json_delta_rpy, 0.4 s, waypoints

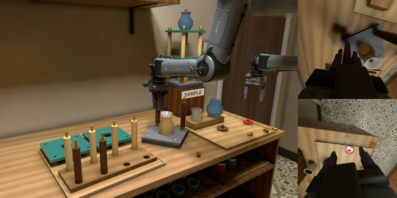R 300 -300 943, 0 0 -100, -95 -31 0, 72. L 470 227 931, 0 0 -100, -100 -4 0, 32. Base. Camera -466 886 1292, 81 -52 -27, -54 -84 1

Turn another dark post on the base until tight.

{"right": {"position": {"x": 0.2, "y": 0.0, "z": 0.1}, "rotation": {"roll": 0.0, "pitch": 0.0, "yaw": -0.1}}, "left": {"position": {"x": 0.6, "y": -0.2, "z": 0.1}, "rotation": {"roll": -0.1, "pitch": 0.0, "yaw": 52.9}}, "base": {"forward": 0.0, "left": 0.2, "turn_left": 0.0}}
